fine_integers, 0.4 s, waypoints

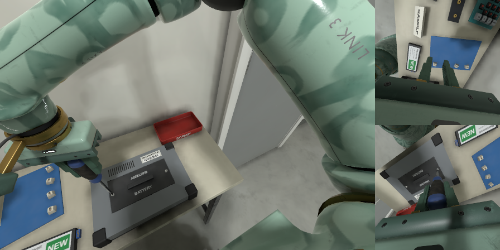R 400 88 201, 1 -1 -100, 27 96 0, 29. L 443 360 169, 1 -1 -100, 100 0 1, 24. Base. Camera 166 -35 505, 61 -31 -73, -45 -89 0
40019,8824,20140,4334,31005,-94,2925,44334,35977,16944,22134,22135,-25,2442,0,0,0

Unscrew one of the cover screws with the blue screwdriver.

40011,8751,19542,4272,31018,-93,46,44352,35953,16938,22136,22137,-25,2442,3,1,1
